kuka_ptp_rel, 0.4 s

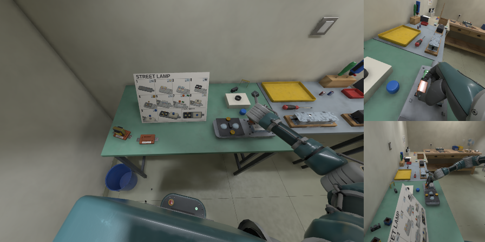R joints 52 50 -70 89 21 -79 130, 629 -329 925, 40 8 -91, 23 -97 2, 18, tips 15 23 124, 15 66 125, 6 45 63, -10 42 56, -22 42 51. Torso joints 800. Base. Camera 124 10 1511, 56 12 -82, 20 -98 0

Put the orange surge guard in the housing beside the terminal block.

PTP_REL {A1 -0.67, A2 -0.54, A3 -0.12, A4 -1.01, A5 -0.65, A6 0.84, A7 0.38}
GRIP(2.7)
